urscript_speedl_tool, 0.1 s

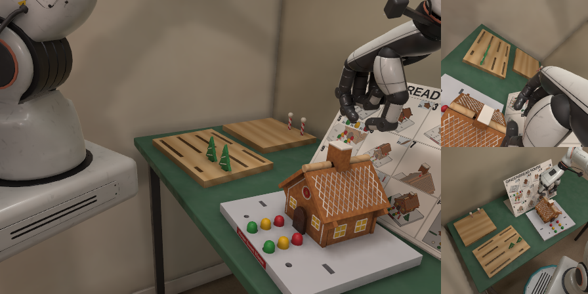R 265 189 587, 0 100 1, -30 -1 96, 12, tips 24 42 154, 25 91 157, 9 62 105, -14 57 94, -31 55 84. Base. Camera 1181, 1 37 93, 100 -3 0

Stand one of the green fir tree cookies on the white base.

speedl(in_tool([0.000, 0.000, 0.000, 0.00, 0.00, 0.00]), a=5)
rq_move(189)
set_thumb([0.000, -0.170, 0.130])
set_index([0.010, 0.192, 0.112])
set_middle([-0.020, 0.060, 0.250])
set_ring([0.000, 0.000, 0.000])
set_little([0.000, 0.000, 0.000])
set_base([0.000, 0.000, 0.00])
